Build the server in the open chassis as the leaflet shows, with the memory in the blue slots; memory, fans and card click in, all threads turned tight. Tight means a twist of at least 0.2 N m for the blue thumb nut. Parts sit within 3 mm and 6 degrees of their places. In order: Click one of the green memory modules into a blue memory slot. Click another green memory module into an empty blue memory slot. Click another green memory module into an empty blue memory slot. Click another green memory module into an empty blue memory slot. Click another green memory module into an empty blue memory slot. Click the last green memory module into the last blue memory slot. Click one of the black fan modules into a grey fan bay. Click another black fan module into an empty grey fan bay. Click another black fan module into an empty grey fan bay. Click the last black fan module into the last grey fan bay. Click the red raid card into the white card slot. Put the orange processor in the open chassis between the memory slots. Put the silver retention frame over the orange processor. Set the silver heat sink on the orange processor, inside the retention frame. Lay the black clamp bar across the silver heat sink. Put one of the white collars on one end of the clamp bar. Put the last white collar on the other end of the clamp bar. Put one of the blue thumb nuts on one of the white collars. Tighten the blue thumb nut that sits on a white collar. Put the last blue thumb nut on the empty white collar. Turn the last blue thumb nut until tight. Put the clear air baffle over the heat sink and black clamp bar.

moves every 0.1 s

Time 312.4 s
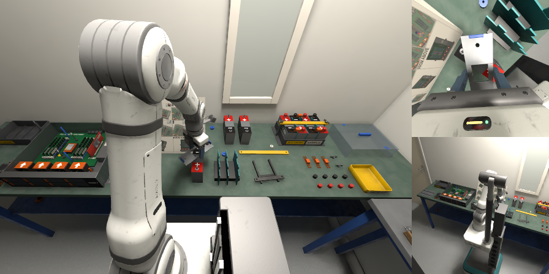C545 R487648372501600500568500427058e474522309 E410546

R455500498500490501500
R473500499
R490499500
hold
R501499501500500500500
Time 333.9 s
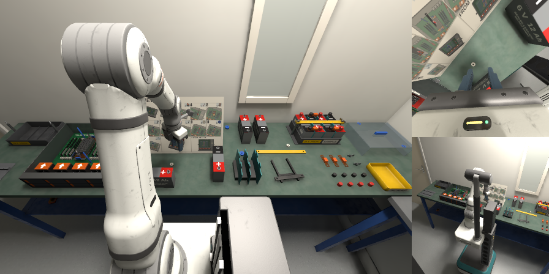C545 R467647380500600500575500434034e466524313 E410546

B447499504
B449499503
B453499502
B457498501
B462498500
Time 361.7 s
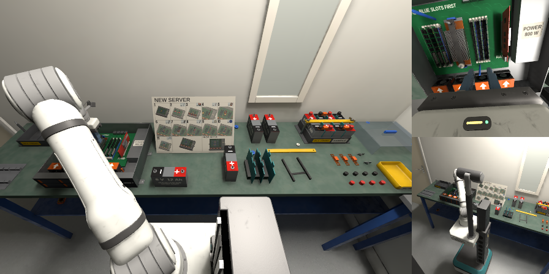C545 R372648390499600500600501496034e421544326 E410546

R557499506500504499500
R558500506500504499500
R558500507500504499500
R558500507500505500500
R557499506500505500500
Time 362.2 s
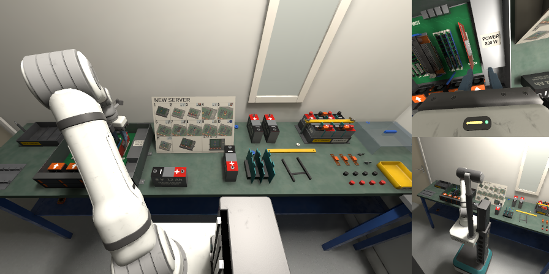C545 R401648394500600500599501488034e436536325 E410546

R557499506500504500500
R558499506500504499500
R558500507500504499500
R557500507500504499500
R557500506500504500500
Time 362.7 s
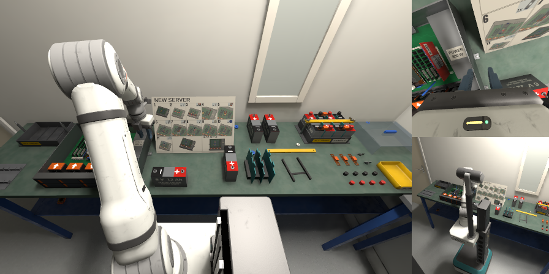C545 R431647397500600500598500481034e450533325 E410546

R557500506500504500500
R557500506500504500500
R552500506500504499500
R544500505500504499500
R526499503
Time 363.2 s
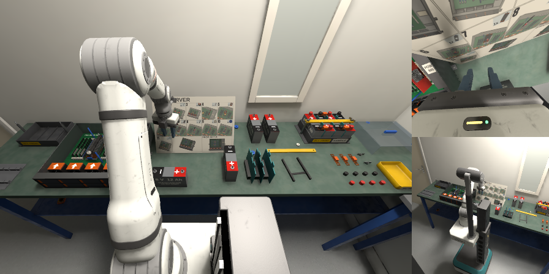C545 R457648399500600500597501474034e462532326 E410546

R510500502
hold
R499500500
hold
hold
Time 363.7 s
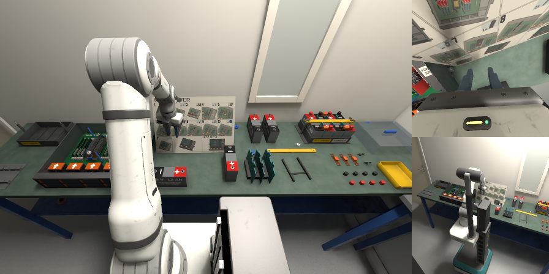C545 R460647400500600500596500474034e463532327 E410546

hold
hold
R500499500
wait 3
B498500500
B493500500
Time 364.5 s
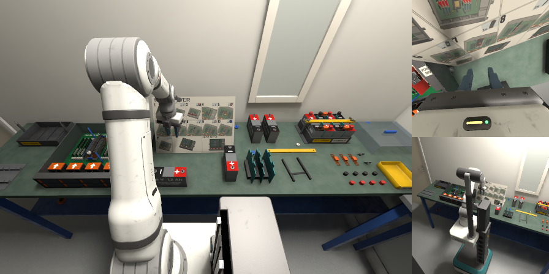C545 R460647400500600500596500474034e463532326 E410546

B485500501
B476500501
B469500502
B462500503
R500500500 B456500503
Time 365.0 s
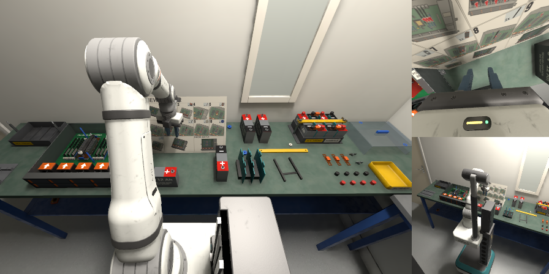C545 R460647400500600500596500474034e463532327 E410546

B451500504
B448499505
B447499506
B446499505
B447499504
